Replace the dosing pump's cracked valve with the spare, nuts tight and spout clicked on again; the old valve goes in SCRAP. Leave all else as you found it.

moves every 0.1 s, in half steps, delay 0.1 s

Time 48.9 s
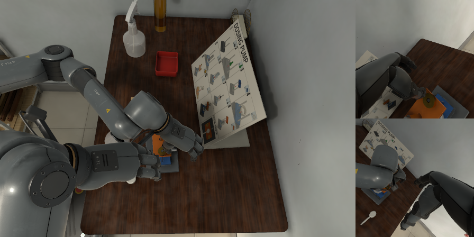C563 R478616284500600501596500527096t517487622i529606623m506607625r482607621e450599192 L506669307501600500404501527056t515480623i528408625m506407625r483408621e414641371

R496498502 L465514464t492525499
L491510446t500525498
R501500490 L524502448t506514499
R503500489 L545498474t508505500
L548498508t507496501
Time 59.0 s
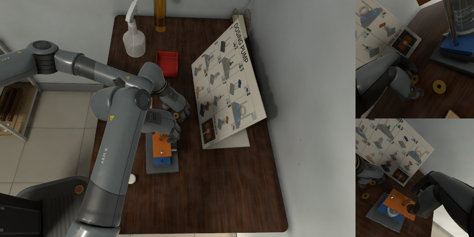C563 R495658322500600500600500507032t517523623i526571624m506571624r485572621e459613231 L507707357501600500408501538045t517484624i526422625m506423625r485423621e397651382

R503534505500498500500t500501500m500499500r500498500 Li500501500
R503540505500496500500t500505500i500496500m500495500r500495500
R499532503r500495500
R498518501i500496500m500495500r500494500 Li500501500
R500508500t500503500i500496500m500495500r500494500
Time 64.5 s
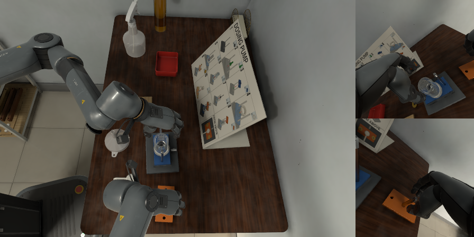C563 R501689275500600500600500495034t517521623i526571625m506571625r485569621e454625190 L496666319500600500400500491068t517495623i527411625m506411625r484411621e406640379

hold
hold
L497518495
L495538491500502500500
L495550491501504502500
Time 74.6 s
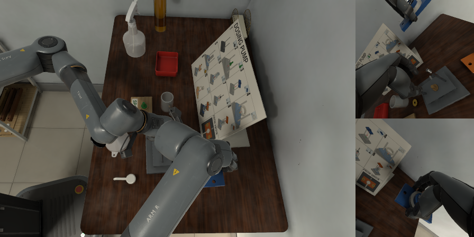C563 R531652300500600500600500509053t516513624i527582625m506582625r484582621e460614220 L496674318499599512400500491032t517477624i526429625m506429624r485428621e409640376

L497516499
L498536496500502500500
L496558493500504500500
L496572493500504500500
Rt501522497r500497500 L495572496
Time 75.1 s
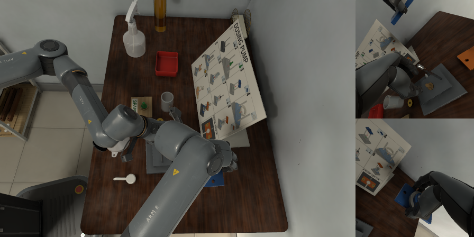C563 R531652300500600500600500509053t518513624i527582625m506582625r484582621e460614220 L495685317499599512400500493032t517477624i526429625m506429624r485428621e407646376

L496562497500502500500t500497500i500502500m500502500r500504500
L498548496t500495500i500505500m500505500r501506500
L500532500e497508499
L500518500t500496500i500505500m500505500r501506500
Lt500496500i500505500m500505500r501506500
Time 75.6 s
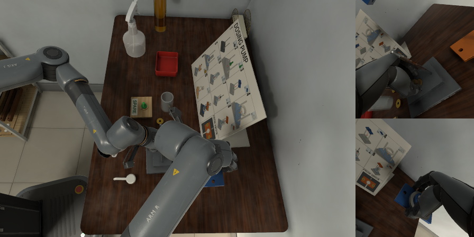C563 R531652300500600500600500509053t517513624i527582625m506582625r484582621e460614220 L495697317499599512400500494022t517473624i525434625m506434624r486435621e406650375

Li500505500m500505500r501506500
Lt500496500i500505500m500505500r501506499
Lt500496500i500505500m500505500r501506499
Rt500522496 Lt500496500i500505500m500505500r501506500
Lt500496500i500505500m500505500
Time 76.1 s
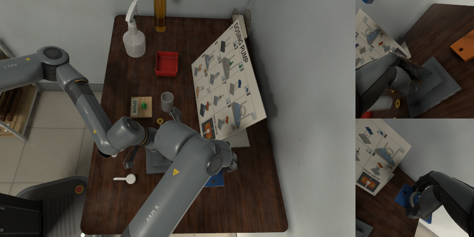C563 R531652300500600500600500509053t517513624i527582625m506582625r484582621e460614220 L495697316499599512400500494009t517467624i525441625m506441625r487444621e406650375

Lt500495500i500505500m500505500r500505500
Lt500501500i499505500m500500499
Lt500496499i500502499m500502499r500503500
Lt501488496i500505498m500504498
Lt502481493i499508496m500506498
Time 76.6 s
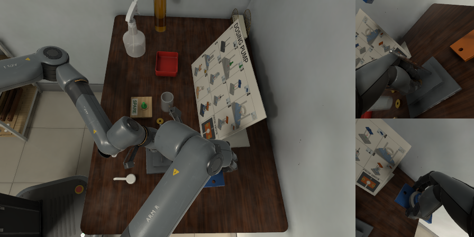C563 R531652300500600500600500509053t516512623i527581625m506582625r484582621e460614220 L495697316499599512400500494002t517464623i524447624m506443625r487449621e406650375

Lt501485495i500506497
Lt501488496m500507497r500501500
Lm500508497
L500498500i500503499m500509496
L500480500
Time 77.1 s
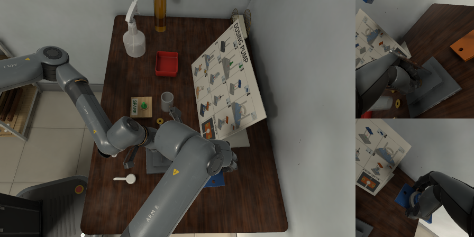C563 R531652300500600500600500509053t516512623i527581625m506582625r484582621e460614220 L495697316499599512400500494000t517462623i524449623m506442625r487450621e406650375

L505456502
L517430502500498500500
L529410503500496500500
L536402508500494500500e531452486
L538402516500494500500e527450487
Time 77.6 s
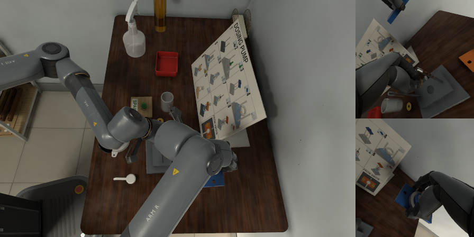C563 R531652300500600500600500509053t516512623i527581625m506582625r484582621e460614220 L501678318499599512400500491000t517462623i524449623m506442625r487450621e411642374

L532414537500494500500e512456501
L522432561499494498500
L510460586499494498500
L498486601500494500500
Rt502522497i500488499r500497500 L490502608500494500500t500489496i500502499m500510495
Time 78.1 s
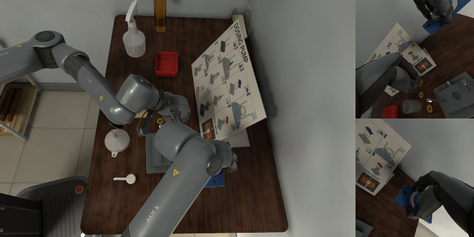C563 R531652300500600500600500509053t516512623i527581625m506582625r484582621e460614220 L506664339498599512401500485000t517462623i524449623m506442625r487450621e408635378

L488508609500496500500
L487512607500496500500t500488496e453492539
L487510607502494499500t500489497i500502500
L486510605502494499500
L487510607500494500500t501488496i500502499
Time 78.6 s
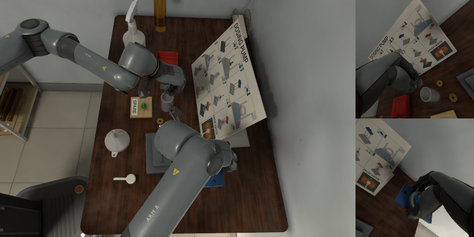C563 R531652300500600500600500509053t516512624i527581625m506582625r484582621e460614220 L503667367498599512402500481000t517462623i524449623m506442625r487450621e396634388

L487508607
L487510607500496500500
L487510607500494500500t501486495i500503499m500511495
L488508604500494500500t501484494i500505498m500512494
L488508604502494499500t501484493e482490510
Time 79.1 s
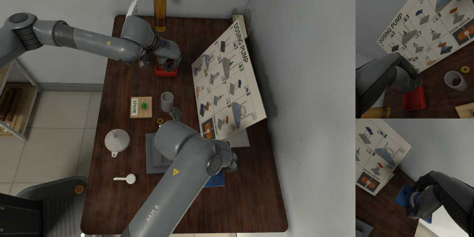C563 R531652300500600500600500509053t516512624i527581625m506582625r484582621e460614220 L500670393497599511403500477000t517462623i524449623m506442625r487450621e388633393

L486510605502494499500t501483493m500513494e486490508
L487520602500494500500e495498503
L488534595500494500500
L492554573502494499500
L494572549502496499500
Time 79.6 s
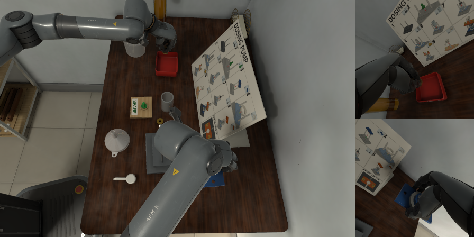C563 R531652300500600500600500509053t516512624i527581625m506582625r484582621e460614220 L498680420496599512404500471000t517461623i524449623m506442625r487450621e387634393

L497568524502496499500
L498548508t500489496i500501500m500512494
L499524498t500490497
L499506498
hold
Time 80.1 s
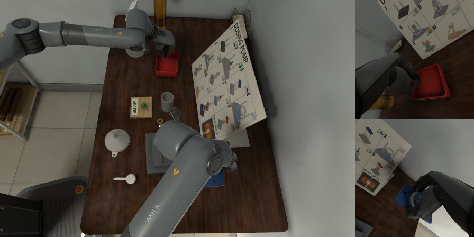C563 R531652300500600500600500509053t516512624i527581625m506582625r484582621e460614220 L498689422496599512405500470000t517462623i524449623m506442625r487450621e387638392

hold
L508518493
L515536490
Rt503522497i500489499m500492498r499497500 L513550491
L509552495
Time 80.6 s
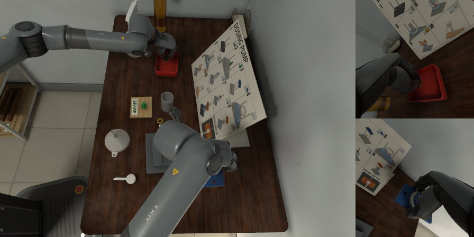C563 R531652300500600500600500509053t516512624i527581625m506582625r484582621e460614220 L500695421496599512405500470000t517462623i524449623m506442625r487450621e389641390

L504546498
L500532500t500491497i500501500m500509496
L498516501t500497499i500501500m500503499
L499506498t500501500i500499500m500499500r500499500
Lt500501500i500498500m500499500r500498500
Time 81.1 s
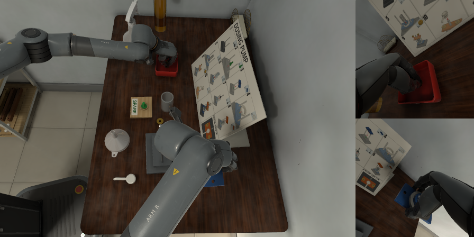C563 R531652300500600500600500509053t517512624i527581625m506581624r484581621e460614220 L500703420496599512405500470001t517463623i524450623m506441626r487450621e391645389

Lt500502500i500497500m500498500r500497500
Lt500502500i500496500m500498499r500497500
Lt500506500i501491501m500495499r499493500
Lt500511500i501485501m500490499r499485500
Lt500511500i501485501m500490500r499487500
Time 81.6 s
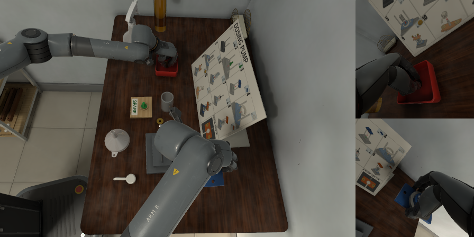C563 R531652300500600500600500509053t517512624i527581625m506581624r484581621e460614220 L500703420496599512405500470015t517469623i525440624m506435625r486442621e391645389

Lt500508500i501489501r499489500
Lm500498500r499493500
hold
Rt501522496i500488498r499497500
hold
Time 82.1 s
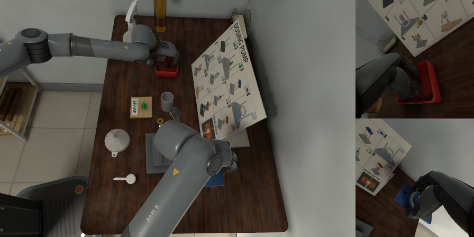C563 R531652300500600500600500509053t517512624i527581625m506581624r484581621e460614220 L500703420496599512405500470031t517477623i526429625m506429625r485429621e391645389

L500496500
Rt501522497i500489499r499497500 L500478500
L500456500
L498442496500504500500e493470513
L494440489498506501500
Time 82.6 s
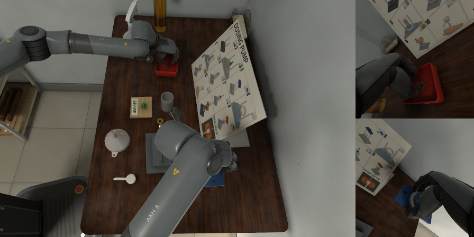C563 R531652300500600500600500509053t517512624i527581624m506581624r484581622e460614220 L500695420497599512404500471032t517477623i526429625m506429625r485429621e390641390

L484456470498510501500
L475472445500512500500
L464482424500514500500
L458482414500516500500
L454482407498516501500
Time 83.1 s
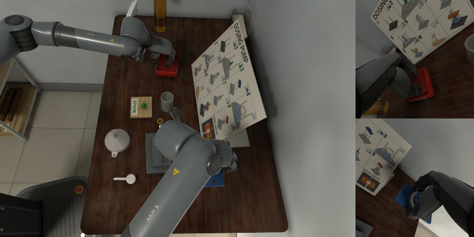C563 R531652300500600500600500509053t517512624i527581624m506581624r484581622e460614220 L492687405498599513402501482032t517477623i526429625m506429625r485429621e378637396

L455480404498518501500
L456482406498518501500
L456482406499518503500
L456482410499516503500e474474507
L460484417500514500500
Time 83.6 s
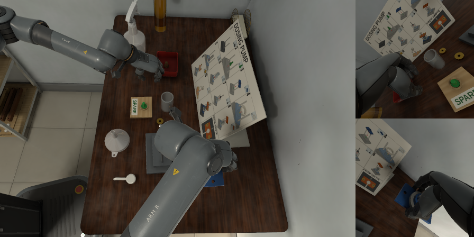C563 R531652300500600500600500509053t517512624i527581624m506581624r484581622e460614220 L480682380500599513400500498032t517477623i526429625m506429625r485429621e368632399

L470488437500512500500
L480492459498508501500
Rt500522496i500489499r499497500 L491496480
Ri500489499r499497500
Rt500522497i500489499r499497500 L499500498
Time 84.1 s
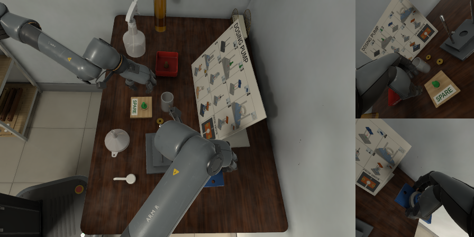C563 R531652300500600500600500509053t516512623i527581624m506581624r484582622e460614220 L475680370501599512400500504032t517477623i526429625m506429625r485429621e365630399

Ri500489499r499498500
Ri500489499r499497500 L499498498
Ri500489499r499497500 L501496490
Rt502522497i500489499r499497500 L502496483
Ri500489499r499497500 L501496481
Ri500489499r499497500 L500496484
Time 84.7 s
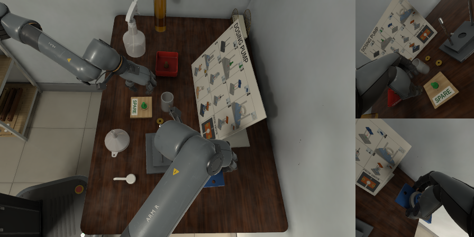C563 R531652300500600500600500509053t516512623i527581624m506581624r484582622e460614220 L475679367500599512400500504032t517477623i526429625m506429625r485429621e367630399

Ri500489499r499497500 L500498491
Ri500489499r499497500
Ri500489499r499497500 L500500500
Ri500489499r499497499
Ri500489499r499497499 L500502500
Ri500489499r499497500 L500516500
